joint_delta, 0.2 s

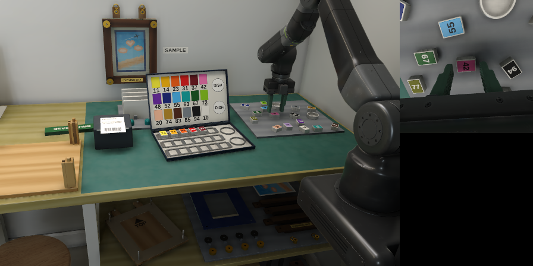R joints -1 62 62 0 56 4, 690 -53 844, 0 0 -100, -4 -100 0, 43. Torso joints 487. Base. Camera -512 598 1382, 86 -25 -45, -25 -97 5

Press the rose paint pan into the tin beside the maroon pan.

R500511500500489500500 B500500500
